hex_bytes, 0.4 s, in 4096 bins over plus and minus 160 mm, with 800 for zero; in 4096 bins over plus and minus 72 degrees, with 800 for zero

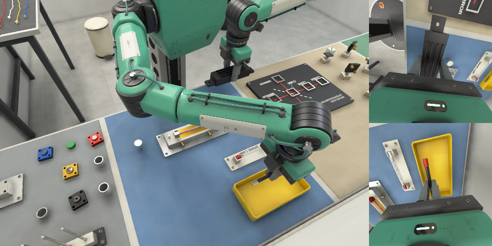R 223 520 237, 0 100 1, 42 1 -91, 8. L 157 484 602, 0 100 0, 41 0 -91, 44. Base. Camera 606, -1 79 62, 100 1 0

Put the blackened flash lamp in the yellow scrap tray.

82B88291B800800800EE0800800800800800800A81800800800
